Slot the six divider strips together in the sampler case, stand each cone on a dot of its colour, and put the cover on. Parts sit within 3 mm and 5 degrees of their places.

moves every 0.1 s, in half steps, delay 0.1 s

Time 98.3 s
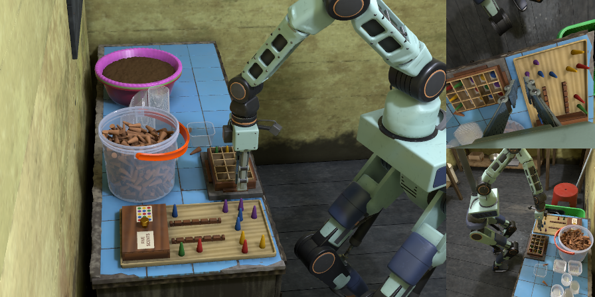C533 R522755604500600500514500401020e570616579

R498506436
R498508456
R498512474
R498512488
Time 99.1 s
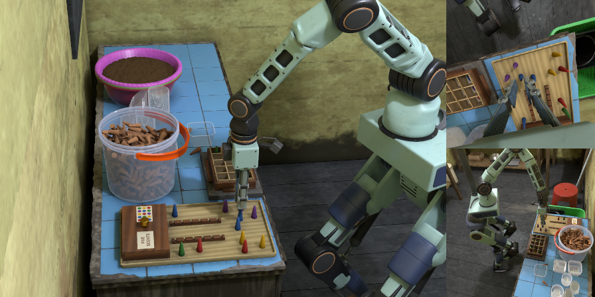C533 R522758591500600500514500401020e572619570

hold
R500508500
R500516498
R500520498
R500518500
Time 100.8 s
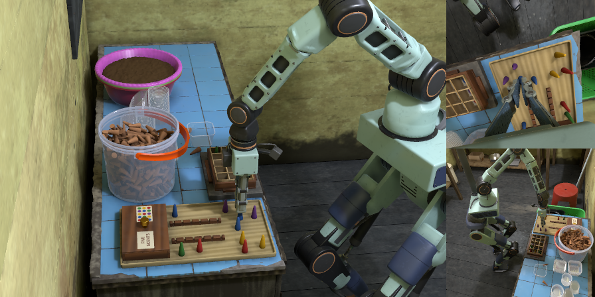C533 R522762590500600500514500401007e570621570

R494440546
R492460572
R492486592e480496540
R490498602
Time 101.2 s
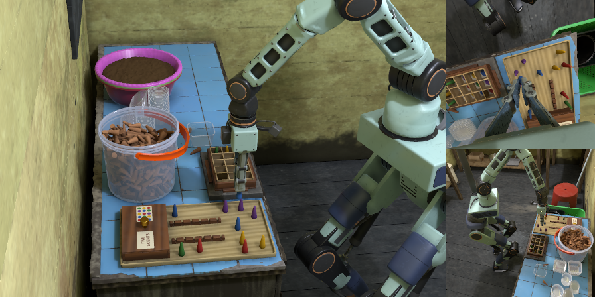C533 R521750600500600499514500401007e574614576

R490500600
R488500604
R488502600
R490502598
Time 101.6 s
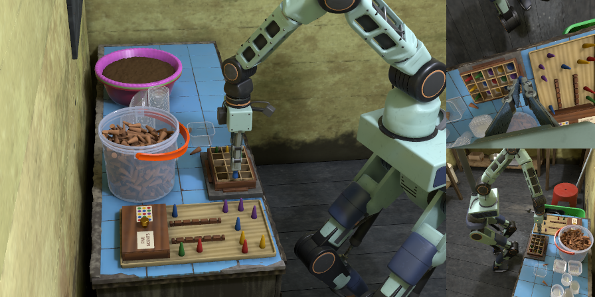C533 R519750622500600499514499401007e567615587

R490500592e474516544
R492500580
R492500566
R494504548
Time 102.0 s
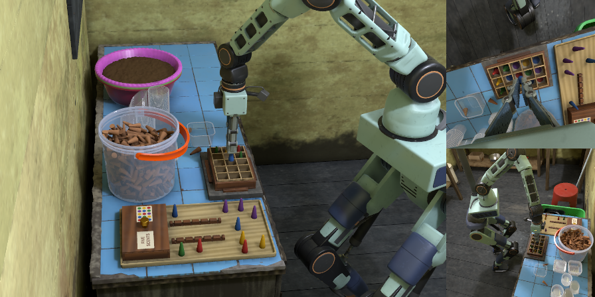C533 R517750642500600499514499401007e561618598

R496506532
R500506514
R500506504
hold
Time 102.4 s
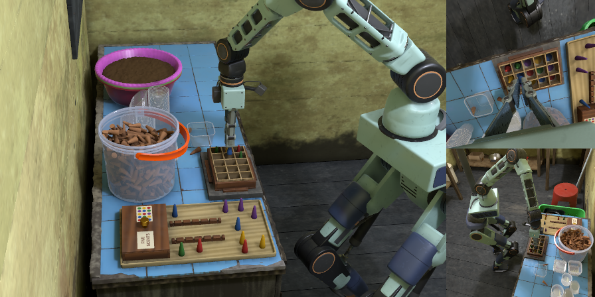C533 R516751650500600499514499401007e558620602

hold
hold
R500512500
R500524500
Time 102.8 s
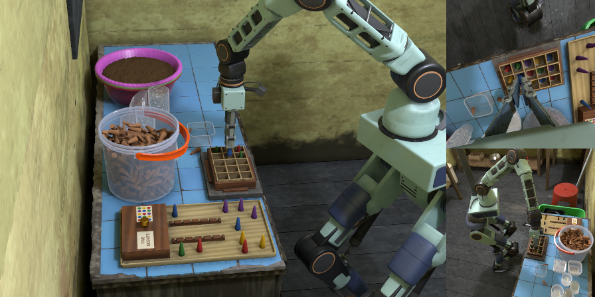C533 R516751650500600500514500401007e558621602

R498530502
R498528502
R500522500
R500514500
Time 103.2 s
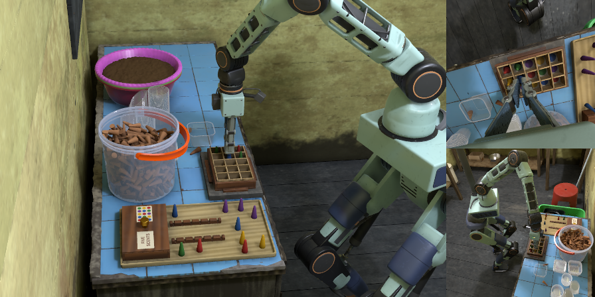C533 R516757650500600500514500401007e555624604

R500508500
R500504500500500500513
hold
hold
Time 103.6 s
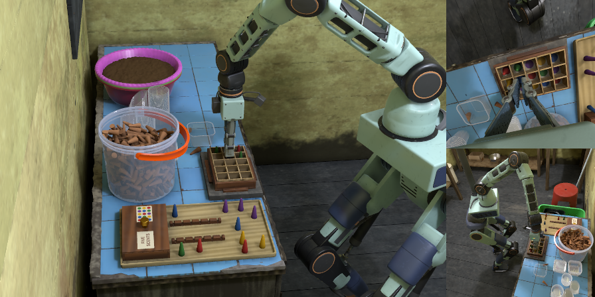C533 R516759650500600500514500401010e555625604

hold
hold
hold
R500486500
R500476494
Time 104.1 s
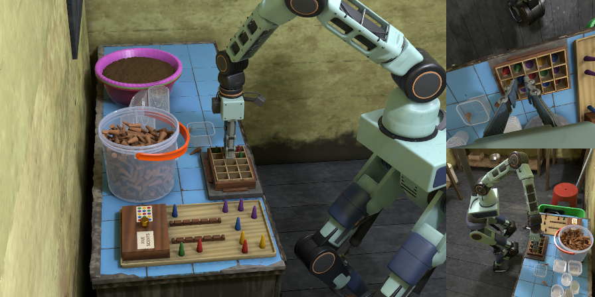C533 R516759650500600500514500401020e554625604

R498478466
R496488436e514488454
R494496414e516492440
R494500404e518494438
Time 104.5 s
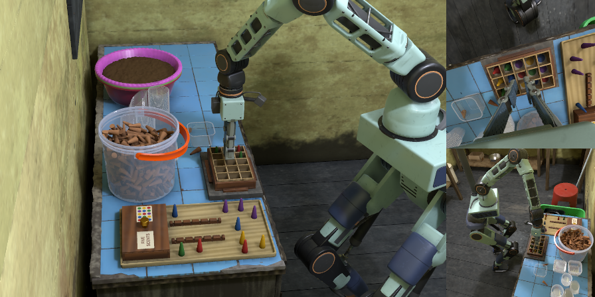C533 R515755641500600500514500401020e558622599

R494500396
R494500398
R494500400
R494500408
